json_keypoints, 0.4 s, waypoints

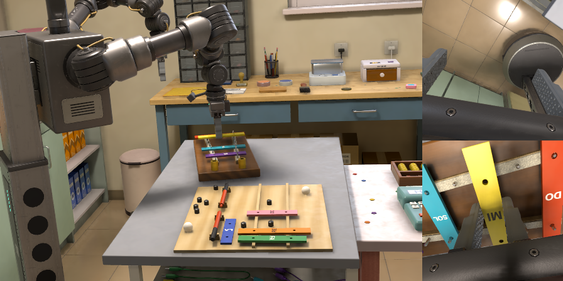R 524 -91 876, 0 0 -100, 39 92 0, 25. L 498 308 1035, 0 0 -100, -34 -94 0, 110. Base. Camera -386 -1871 1413, 43 86 -27, 89 -46 -7
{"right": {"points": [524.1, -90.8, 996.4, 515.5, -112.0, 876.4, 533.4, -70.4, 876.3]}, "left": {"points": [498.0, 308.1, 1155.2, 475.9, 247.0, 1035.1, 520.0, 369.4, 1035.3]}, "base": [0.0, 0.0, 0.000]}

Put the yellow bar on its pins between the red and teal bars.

{"right": {"points": [524.3, -90.8, 983.5, 516.9, -109.3, 863.5, 532.5, -73.1, 863.5]}, "left": {"points": [497.8, 307.9, 1155.3, 475.8, 246.9, 1035.2, 519.8, 369.2, 1035.4]}, "base": [0.1, 0.0, 0.000]}
